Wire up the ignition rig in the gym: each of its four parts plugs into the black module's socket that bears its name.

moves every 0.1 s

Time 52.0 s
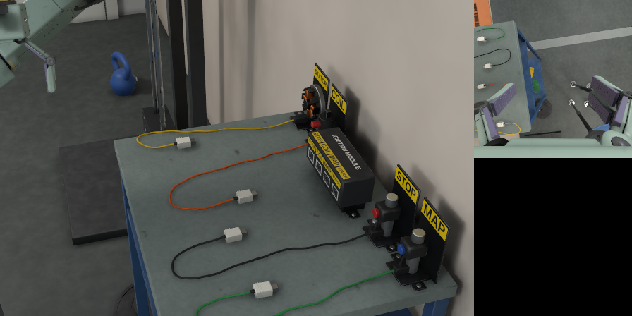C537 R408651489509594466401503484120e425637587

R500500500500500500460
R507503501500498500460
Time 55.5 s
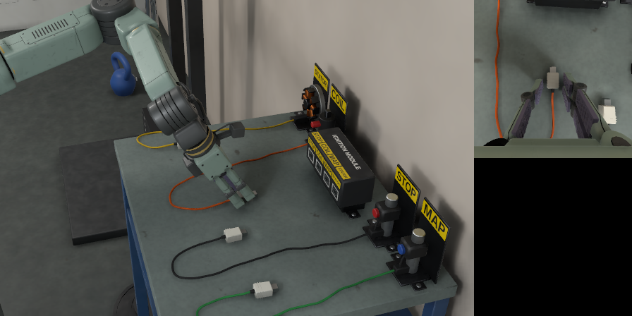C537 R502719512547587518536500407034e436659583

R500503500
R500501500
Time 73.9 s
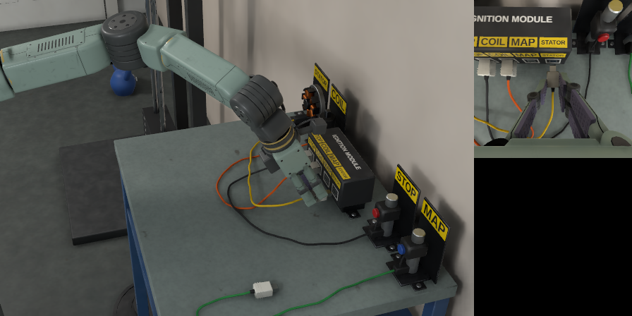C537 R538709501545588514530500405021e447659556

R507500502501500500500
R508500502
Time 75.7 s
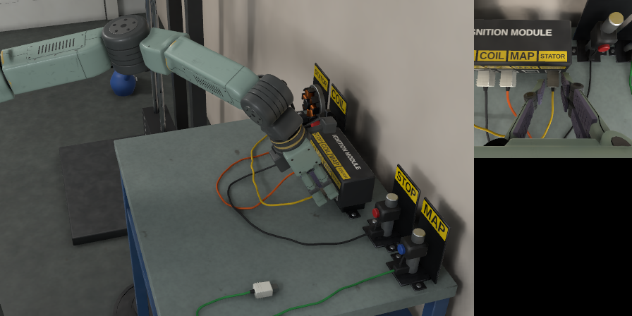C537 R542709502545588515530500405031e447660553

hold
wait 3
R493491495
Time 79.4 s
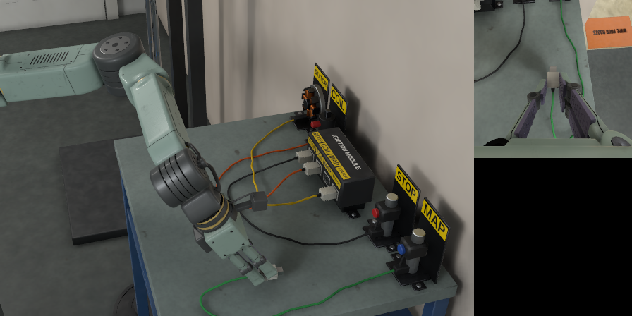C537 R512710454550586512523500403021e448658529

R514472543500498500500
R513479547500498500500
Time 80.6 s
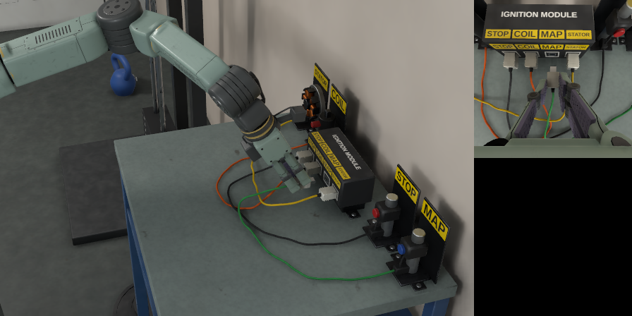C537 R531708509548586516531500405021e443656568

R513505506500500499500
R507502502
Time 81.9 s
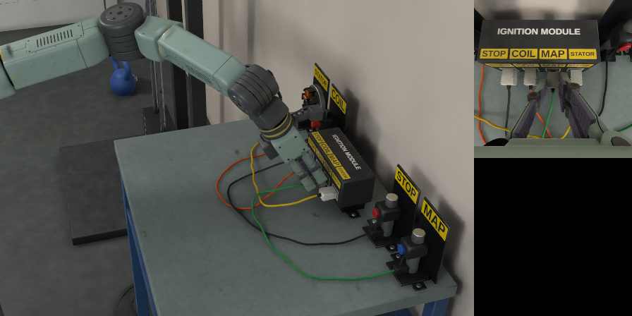C537 R538709512548587515530500405021e444659565

R512502503501500497500
R512502504
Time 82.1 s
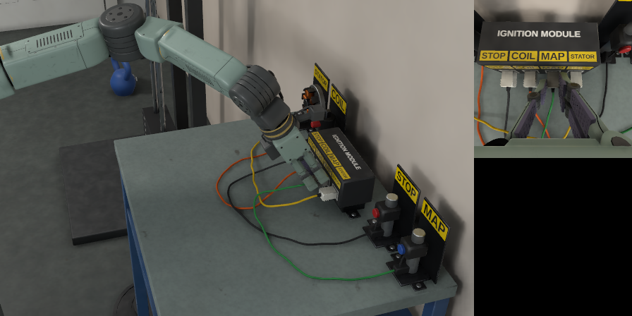C537 R539709512548586516530500405021e444659565

R509502503
hold
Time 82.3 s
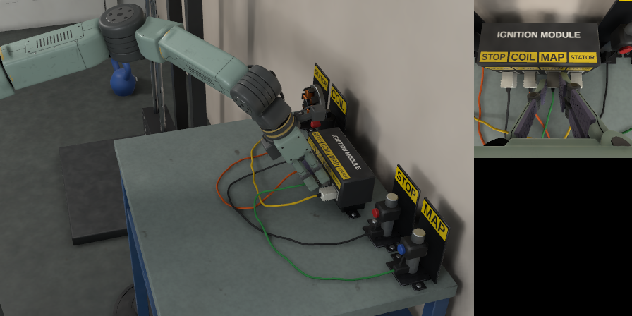C537 R539709512548586516530501405021e444659564

R504501502500500499500
R499500500499500500500
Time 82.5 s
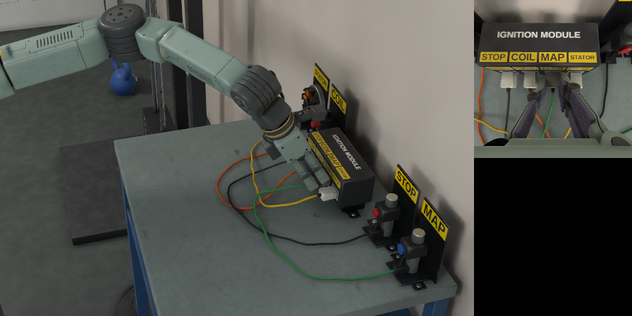C537 R539709512548586516530501405021e444659564

R498500500
R498500500
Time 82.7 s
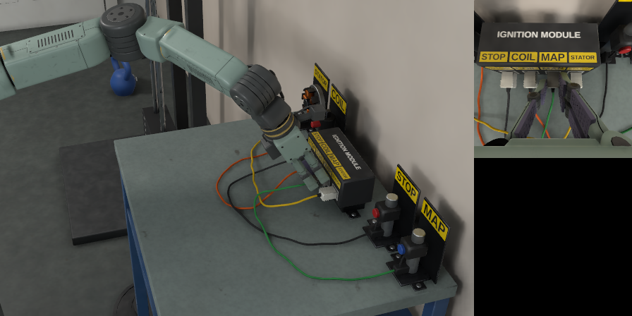C537 R539709512548586515530500405021e444659565

hold
hold
R499500500500500501510
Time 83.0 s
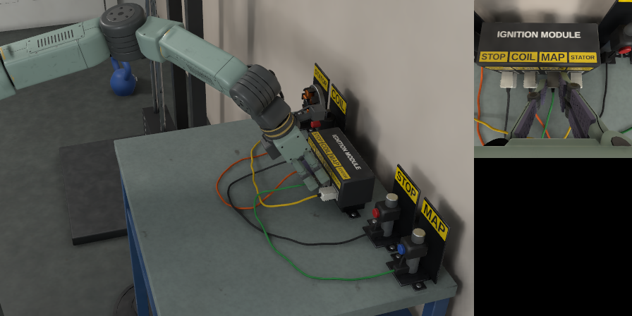C537 R539709512548586515530500405021e444659565

R500500500
hold
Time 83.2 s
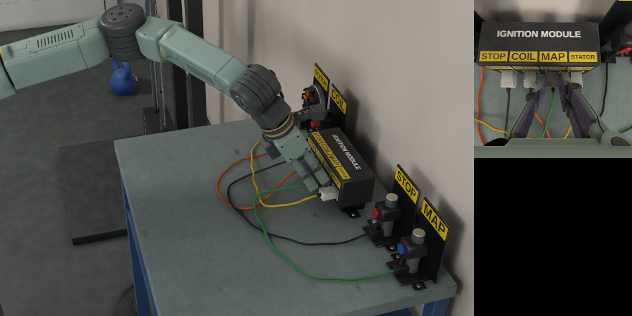C537 R539709512548587515530500405028e444659565

hold
hold
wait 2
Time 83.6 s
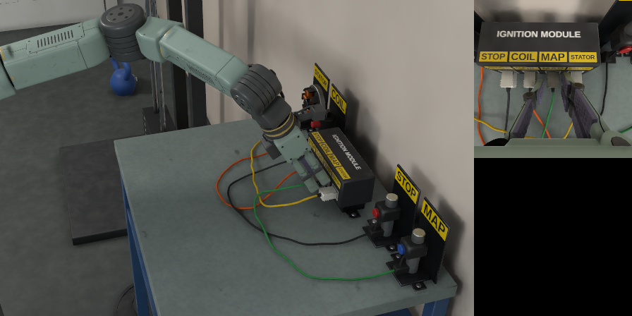C537 R539709512548587515530500405031e444659565

R494490499
R488480497500500500540
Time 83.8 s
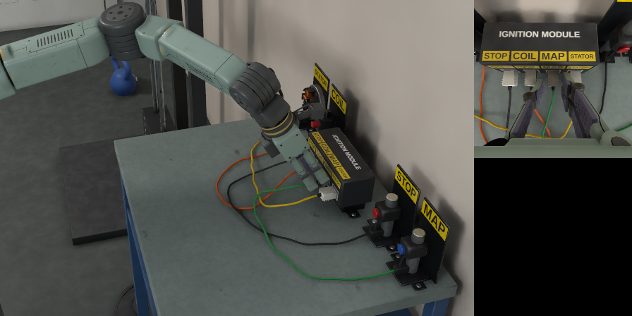C537 R538708512548587515530500405031e444658565

R482469494500500500540
R477464493500500500540
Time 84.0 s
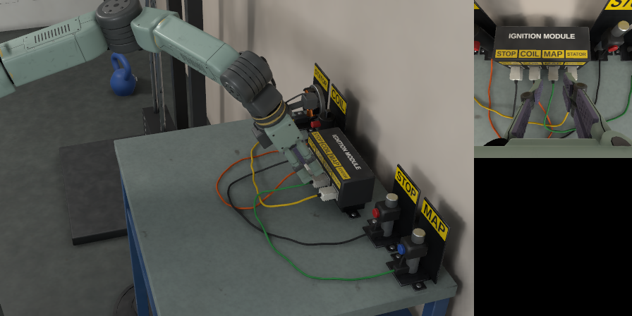C537 R535702511548587515530500405037e443655566

R474461492500500500540
R472460493500500500540
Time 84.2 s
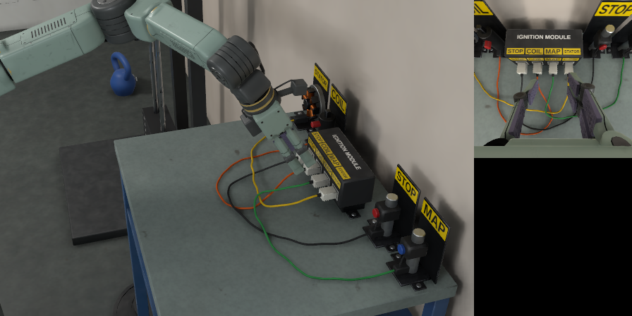C537 R528692509548586515530500405058e441650568

R472463492500500501537
R473467493
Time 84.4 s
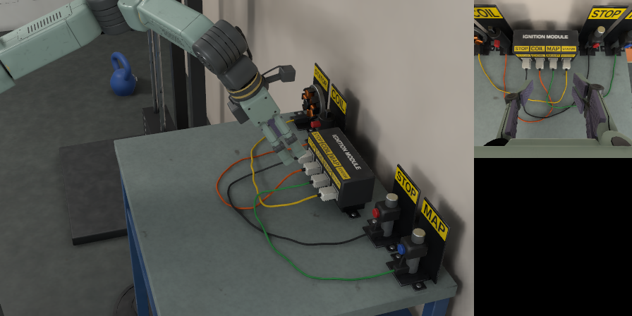C537 R522684507548587515530500405075e439646569

R478475493e496493503
R485482495e501503501
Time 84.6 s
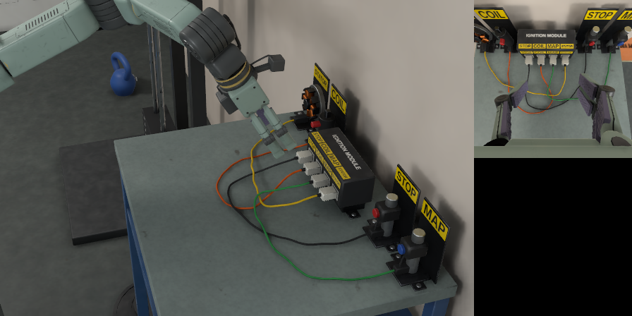C537 R518679506548587515530500405090e438643569

R491491497e502505500
R496495499500500500500
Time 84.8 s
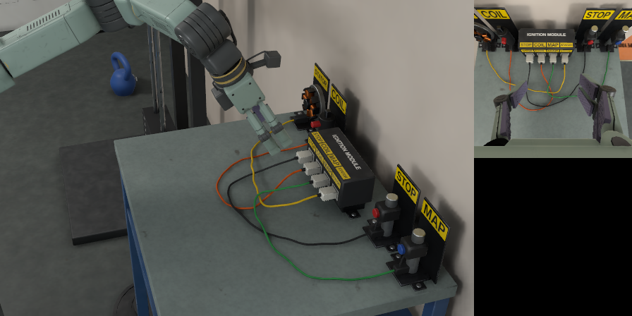C537 R517678505548587515530500405090e438644569

R498498499
hold
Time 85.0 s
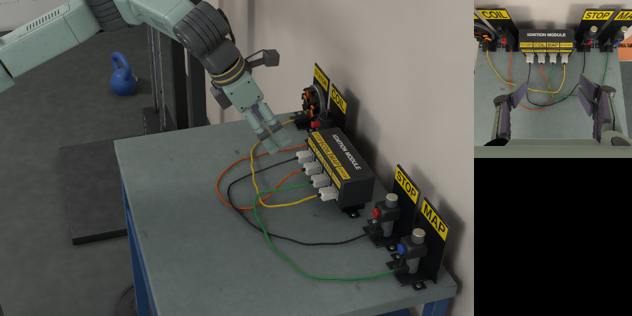C537 R516677505548587515530500405090e438644570

hold
hold
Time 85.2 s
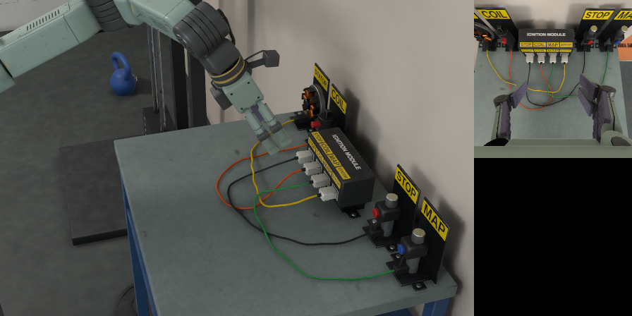C537 R516677505548587515530500405090e438644569

hold
hold
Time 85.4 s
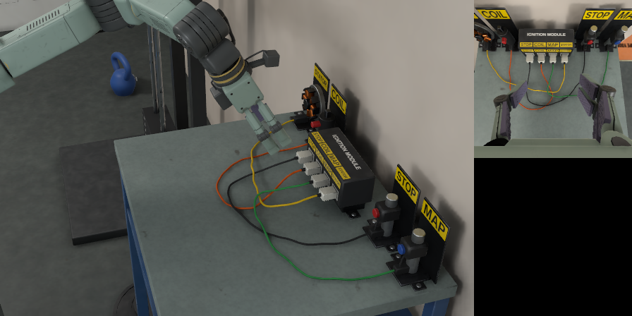C537 R516677505548587515530500405090e438644569

hold
hold
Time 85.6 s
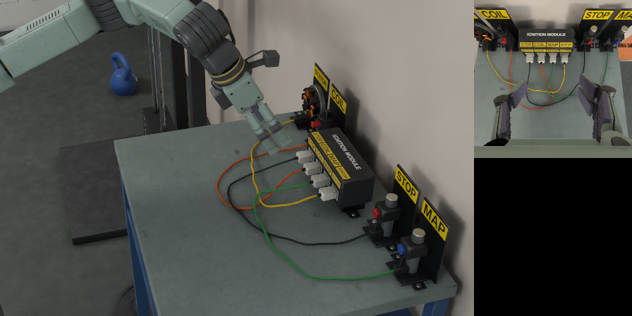C537 R516677505548587515530500405090e438644569

hold
hold
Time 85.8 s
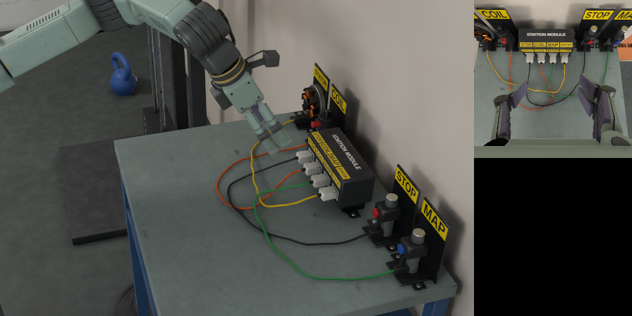C537 R516677505548587515530500405090e438644569

done
